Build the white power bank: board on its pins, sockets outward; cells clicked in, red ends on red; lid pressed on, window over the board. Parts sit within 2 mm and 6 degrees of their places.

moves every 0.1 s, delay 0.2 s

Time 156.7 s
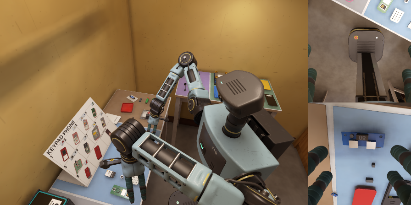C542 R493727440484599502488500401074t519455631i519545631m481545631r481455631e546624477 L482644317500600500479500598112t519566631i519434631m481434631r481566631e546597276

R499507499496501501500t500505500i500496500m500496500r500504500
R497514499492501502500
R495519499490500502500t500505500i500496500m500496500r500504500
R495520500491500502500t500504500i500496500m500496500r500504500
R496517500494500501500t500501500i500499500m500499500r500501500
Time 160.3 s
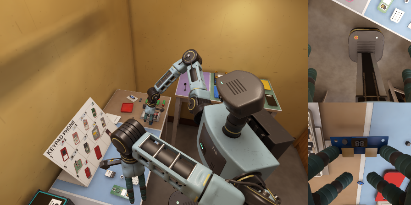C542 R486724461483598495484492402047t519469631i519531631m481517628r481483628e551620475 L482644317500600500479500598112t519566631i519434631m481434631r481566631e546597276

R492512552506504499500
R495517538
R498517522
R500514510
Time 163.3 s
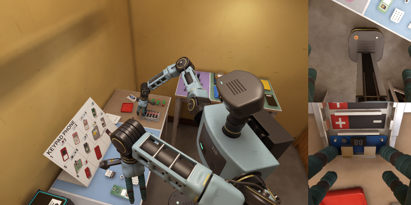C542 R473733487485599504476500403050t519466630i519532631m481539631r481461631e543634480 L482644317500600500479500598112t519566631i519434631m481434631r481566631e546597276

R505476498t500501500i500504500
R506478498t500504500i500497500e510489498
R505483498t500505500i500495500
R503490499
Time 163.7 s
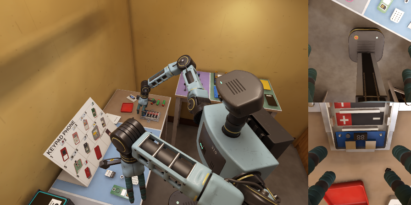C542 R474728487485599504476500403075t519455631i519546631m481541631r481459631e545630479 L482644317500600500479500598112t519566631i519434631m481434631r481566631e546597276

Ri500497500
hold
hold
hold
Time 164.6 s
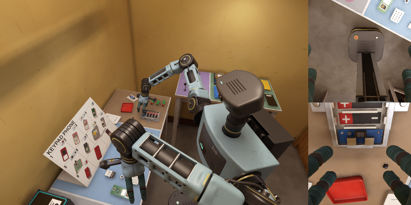C542 R475724488485599504478500403057t519464631i519537631m481537631r481463631e547628479 L482644317500600500479500598112t519566631i519434631m481434631r481566631e546597275

R507494533500453496500t500505500
R508497538501446495500t500505500
R508500541502442495500i500497500m500497500r500503500
R509502542503441495500t500505499i500492498m500491498r500509498
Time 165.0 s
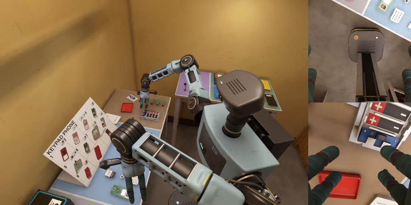C542 R477721498489599497525500403046t519469631i519531631m481531631r481469631e549632480 L482644317500600500479500598112t519566631i519434631m481434631r481566631e546597275

R509504543504441495500t500502500i500497499m500497499r500503499
R510506543505442496500t500500501i500499500m500500501r500500501
R510509543505446497500i500502501m500503501r500497501
R510511541505453498500
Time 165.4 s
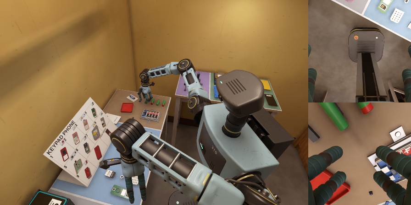C542 R479722510496600495574500433038t519472630i519527630m481526630r481474630e546638481 L482644317500600500479500598112t519566631i519434631m481434631r481566631e546597275

R508513534504467499500
R506512525503481500500
R504509514
hold
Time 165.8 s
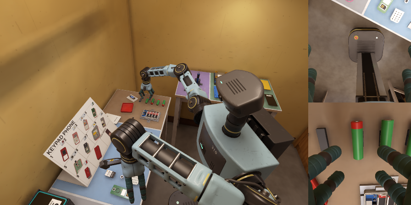C542 R482727524500600498598500478042t519471632i519529631m481529631r481471631e540647482 L482644317500600500479500598112t519566631i519434631m481434631r481566631e546597275

hold
hold
hold
R500510499501502500500t500506500i500495500m500495500r500505500
R500520498502504500500
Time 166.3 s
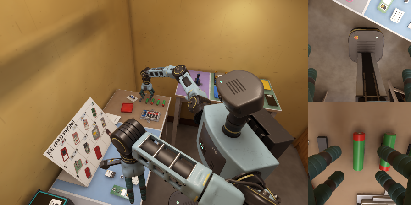C542 R482728526500600499598500480042t519471632i519529631m481529631r481471631e540648482 L482644317500600500479500598112t519566631i519434631m481434631r481566631e546597275

R500526498501504500500t500506500i500495500m500495500r500505500
R501524499501503500500t500506500i500495500m500495500r500505500
R501517499t500506500i500495500m500495500r500505500
R501510499t500506500i500495500m500495500r500505500
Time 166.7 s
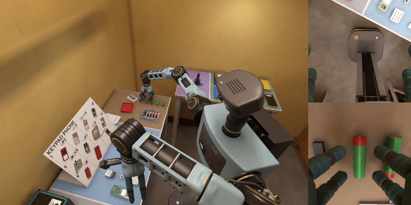C542 R482735526500600500597500477030t519478632i519524631m481524631r481476631e538651481 L482644317500600500479500598112t519566631i519434631m481434631r481566631e546597275

R501504499t500506500i500495500m500495500r500505500
Rt500506500i500495500m500495500r500505500
Rt500506500i500495500m500495500r500505500
Rt500501499i500495500m500495500r500505500
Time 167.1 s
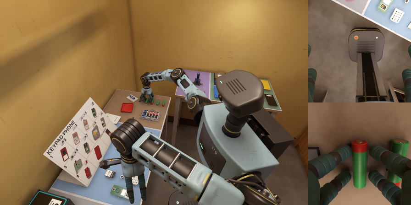C542 R482738526500600501597500476019t519484632i519519631m481519631r481481631e537653481 L482644317500600500479500598112t519566631i519434631m481434631r481566631e546597275

Ri500501500m500497500r500505500
Rt500504498i500497499m500497499r500502499
Rt500508498i500493497m500492497r500507497
R501498498t500511497i500487495m500487495r500511495
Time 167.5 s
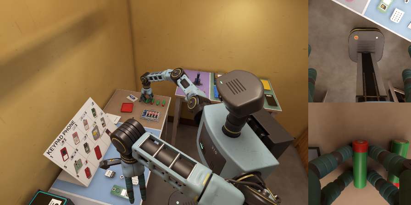C542 R482738526500600501597500476017t519485631i519517632m481516632r481485632e537653481 L482644317500600500479500598112t519566631i519434631m481434631r481566631e546597275

R502492497t500511496i500485494m500486494r500513494
R502483492r500513495
R503473479501500502500
R504468462501500504500e528459502
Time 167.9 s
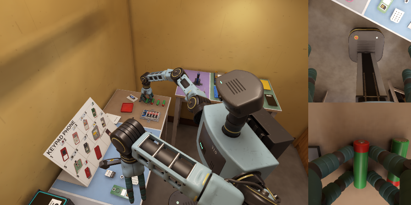C542 R482736525500600501597500476013t519487631i519517631m481515631r481486631e538651481 L482644317500600500479500598112t519566631i519434631m481434631r481566631e546597275

R507471443501500506500
R509478428501500508500
R510489421501500508500
R509500421501500508500
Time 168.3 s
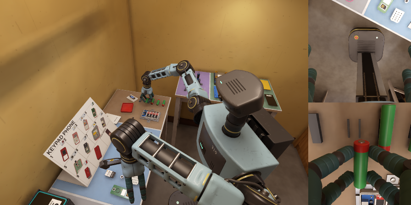C542 R482728513495600503597505477013t519487631i519517631m481515631r481486631e545640482 L482644317500600500479500598112t519566631i519434631m481434631r481566631e546597275

R507511434500500506500
R505518451
R503518471
R502515486
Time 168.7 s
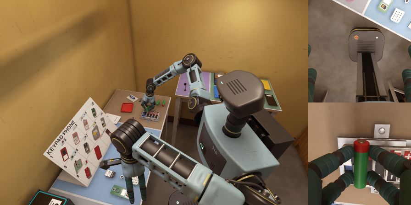C542 R485728490487599505596513477013t519487631i519517631m481515631r481486631e552628479 L482644317500600500479500598112t519566631i519434631m481434631r481566631e546597276

R502508495
R502503498
hold
hold
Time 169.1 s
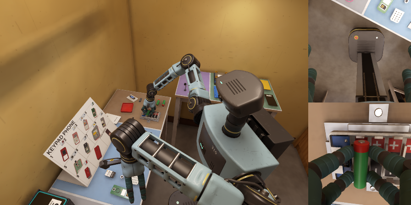C542 R485733485487599504596514477013t519487631i519517631m481515631r481486631e551628479 L482644317500600500479500598112t519566631i519434631m481434631r481566631e546597276

hold
hold
R500499500500497501500
R499499500500495501500
hold
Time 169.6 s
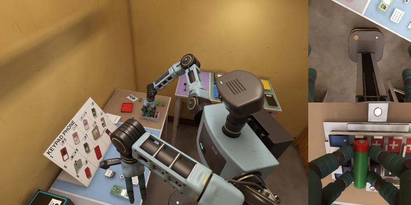C542 R485733485487599504596514477013t519487631i519517631m481515631r481486631e551628479 L482644317500600500479500598112t519566631i519434631m481434631r481566631e546597275

hold
R501499500
hold
hold
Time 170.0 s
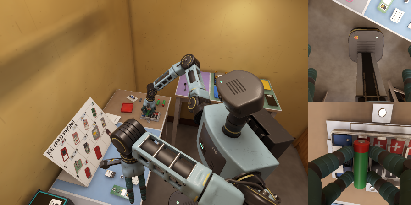C542 R485733485486599503597515481013t519487631i519517631m481515631r481486631e551629479 L482644317500600500479500598112t519566631i519434631m481434631r481566631e546597275

Rt500509497m500486494
Rt500504499i500493498m500493498r500506498
R501498499t500500499i500501500m500501500r500501500
Rt500498500i500502500m500502500r500498500
R501497499t500496500i500504500m500504500r500496500
R499493500500501500500t500488500i500510500m500510500r500489500
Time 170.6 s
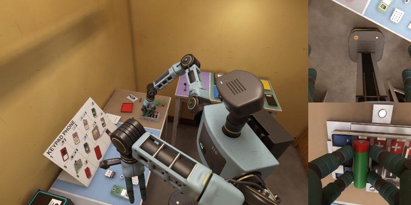C542 R485733485486599503597515481015t519487631i519517631m481516631r481485631e551629479 L482644317500600500479500598112t519566631i519434631m481434631r481566631e546597275

R494486501499503500500t500485500i500512500m500512500r500487500
R488483502499504500500t500488500i500508500
R481484503t500494500
R482493504m500502500
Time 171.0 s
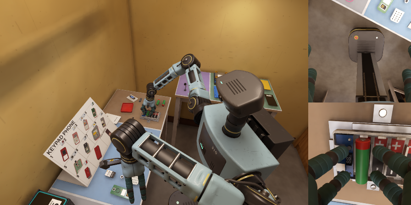C542 R483731485486599503597514479037t519474631i519527631m481526632r481475631e551628479 L482644317500600500479500598112t519566631i519434631m481434631r481566631e546597275

R487503503
R494513501
R499519500
R501520499
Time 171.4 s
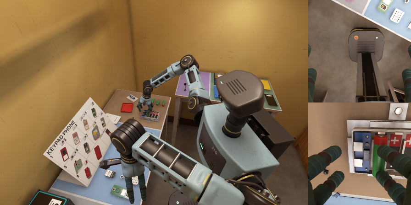C542 R478729486486599503596514477042t519471631i519529631m481529631r481471631e548631480 L482644317500600500479500598112t519566631i519434631m481434631r481566631e546597276

R501517500m500502500
R503505499i500506501m500506501
R504494499i500508502m500508502
R506484504i500510502m500510502
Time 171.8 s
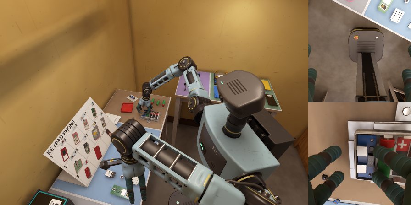C542 R477732486486599503596514477037t519471631i519523630m481523630r481471631e547633480 L482644316500600500479500598112t519566631i519434631m481434631r481566631e546597276

R509475512i500511502m500510502e515487497
R515472527500499499500m500508501e516489498
R522477542500498496500i500501500m500501500e513497500
R526487555499497494500i500497500m500498500
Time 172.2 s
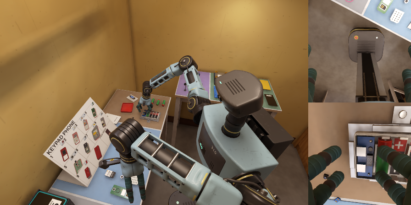C542 R479728489486599503596514477045t519471631i519531631m481531631r481471631e551630480 L481644317500600500479500598112t519566631i519434631m481434631r481566631e546598276

R527497562498497492500m500497500 L501500500
R526504561498497492500
R524507555499497493500
R521509543500497494500
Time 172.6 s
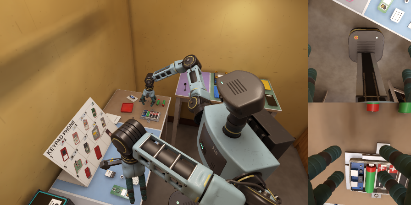C542 R487724506493600501598507480044t519471631i519530632m481531632r481471631e552632480 L482644317500600500479500598112t519566631i519434631m481434631r481566631e546597276

R515509529
R510508517
hold
hold
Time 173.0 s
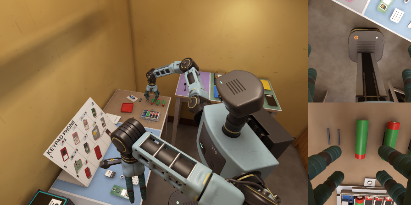C542 R492727520499600499599501483043t519471631i519530632m481530632r481471631e550636481 L482644317500600500479500598112t519566631i519434631m481434631r481566631e546597275

hold
hold
hold
R500509501500503500500t500505500i500494500m500494500r500505500
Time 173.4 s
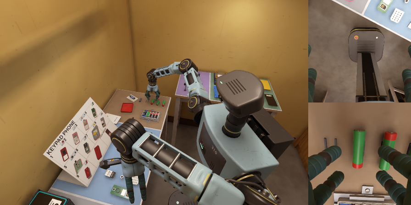C542 R493728522500600500599500483043t519471631i519530632m481530632r481471631e549637482 L482644317500600500479500598112t519566631i519434631m481434631r481566631e546597275

R500519503500506500500
R500525502500506500500t500505500r500505500
R500524501t500505500i500494500m500494500r500505500
R501517500t500505500i500494500m500494500r500505500
R501510499t500505500i500494500m500494500r500505500
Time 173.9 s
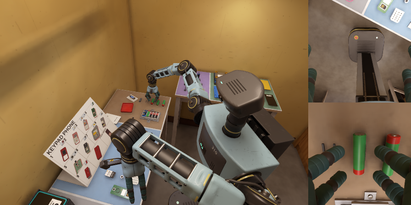C542 R493734523500600500598500478033t519476631i519525632m481525632r481476631e546641482 L482644317500600500479500598112t519566631i519434631m481434631r481566631e546597275

R502505499t500505500i500494500m500494500r500505500
Rt500505500i500494500m500494500r500505500
Rt500505500i500494500m500494500r500505500
Rt500505500i500494500m500494500r500505500
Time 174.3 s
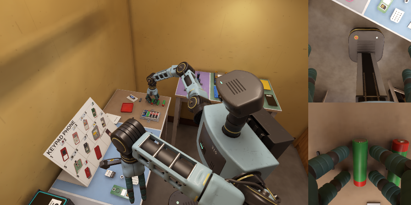C542 R493738523500600500597500477022t519481631i519519632m481519632r481480631e545643482 L482644317500600500479500598112t519566631i519434631m481434631r481566631e546597275

Rt500501500i500497499m500498499r500501500
Rt500504498i500492497m500493497r500506498
Rt500507497i500488495m500488495r500511496
R501498499t500510496i500485494m500486494r500514495
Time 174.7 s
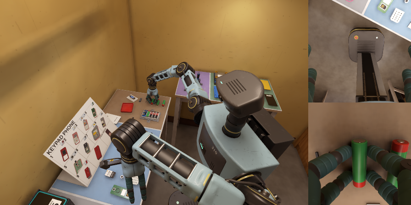C542 R493738523500600500597500477015t519484632i519516632m481515632r481483632e545643482 L482644317500600500479500598112t519566631i519434631m481434631r481566631e546597275

R500492498500499500500i500486494r500513495
R500485495500496500500
R500479490500484499500
R500477485500471498500
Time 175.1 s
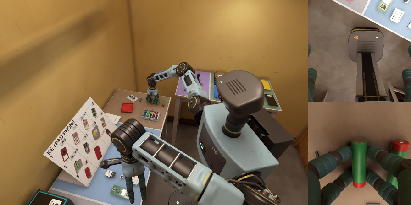C542 R493737523500600500598500478013t519485631i519514631m481514631r481484631e546642482 L482644317500600500479500598112t519566631i519434631m481434631r481566631e546597275

R500479480500457497500
R500482477500447496500
R499486476501442496500
R499488475501439496500
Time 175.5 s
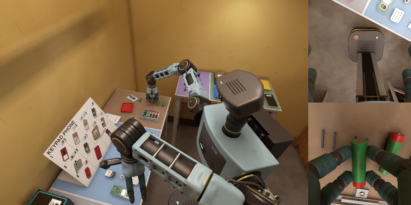C542 R493731519502600501600498504013t519485631i519514631m481514631r481484631e548638482 L482644317500600500479500598112t519566631i519434631m481434631r481566631e546597275

R499490475502439497500e510493499
R500492475502438497500
R500494476503438498500
R500495475503438498500
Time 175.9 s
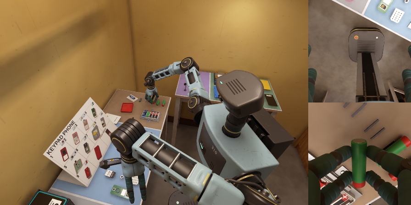C542 R492727511505600504575494565013t519485631i519514631m481514631r481484631e551634481 L482644317500600500479500598112t519566631i519434631m481434631r481566631e546597275

R500496475504438499500
R500497475504438500500
R500498475504439500500
R501499475503439501500e514495498
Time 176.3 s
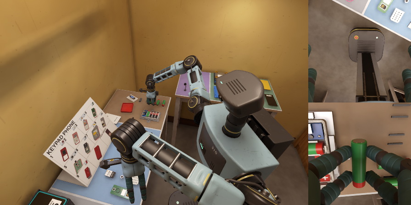C542 R492726503501599511515489598013t519485631i519514631m481514631r481484631e555631480 L482644317500600500479500598112t519566631i519434631m481434631r481566631e546597275

R500501474503439501500
R500502474503439502500
R500504473503440503500
R501506474502444503500
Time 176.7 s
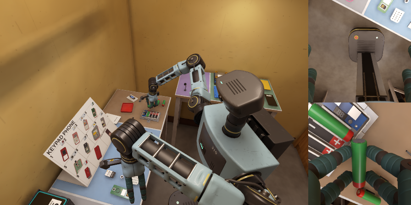C542 R491725495492599513448485584013t519485631i519514631m481514631r481484631e559628479 L482644317500600500479500598112t519566631i519434631m481434631r481566631e546597275

R500511476501456503500
R500515479500470502500
R500515486500483501500
R501513492
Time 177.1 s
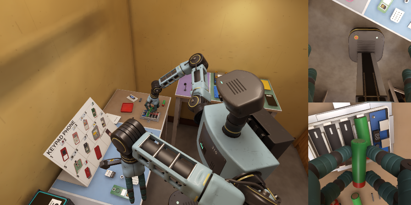C542 R491728487482598508409480536013t519485631i519514631m481514631r481484631e562628479 L482644317500600500479500598112t519566631i519434631m481434631r481566631e546597275

hold
hold
hold
hold
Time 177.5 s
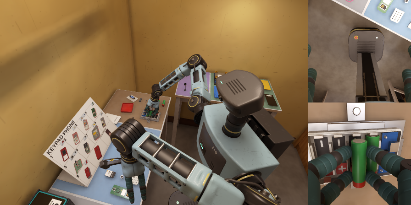C542 R491732483480598505405480522013t519485631i519514631m481514631r481484631e561629479 L482644317500600500479500598112t519566631i519434631m481434631r481566631e546597275

Rt500504499i500493498m500494498r500507498
Rt500499500i500500501m500499500r500499500
R501498499t500498500i500502500m500502500r500498500
R500496499t500496500i500504500m500504500r500496500
R496490500500501501500t500490500i500512499m500512500r500490500
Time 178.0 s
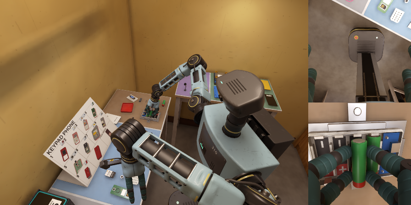C542 R491733483480598505405480523016t519484631i519515632m481515631r481483631e561629479 L482644317500600500479500598112t519566631i519434631m481434631r481566631e546597275

R491484501t500487500i500514499m500514500r500488500
R484483503t500491500i500511500r500491500
R480487504i500506500m500506500
R483498503i500502500e490511504
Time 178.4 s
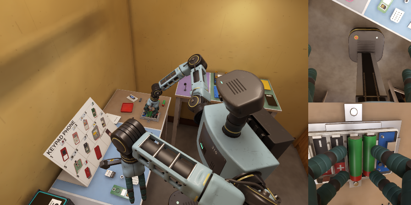C542 R489729484480598505405479523037t519473631i519526631m481525632r481474632e561629479 L482644317500600500479500598112t519566631i519434631m481434631r481566631e546597275

R490508502e491512504
R497516501
R500520500
R502519499
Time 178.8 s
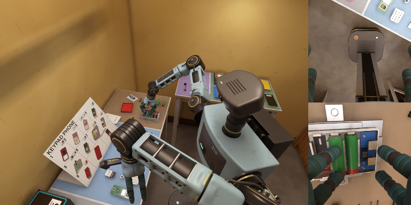C542 R484729485480598505405479523042t519471631i519529631m481529631r481471631e558632480 L482644317500600500479500598112t519566631i519434631m481434631r481566631e546597275

R503512499t500495501r500495501
R504500499t500493501r500492501
R505489500500502500500t500491502r500490502
R509479507500507500500t500489502r500489502
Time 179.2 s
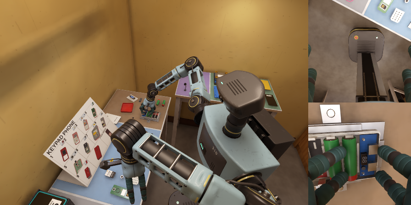C542 R483732485480598505405479523036t519477630i519529631m481529632r481477630e556634481 L482644316500600500479500598112t519566631i519434631m481434631r481566631e546597276

R514472514500515500500t500490502r500490502
R517475520500531499500t500497500r500497500
R517483523499547498500t500502500r500502500
R515492525498558497500t500504499e497496499
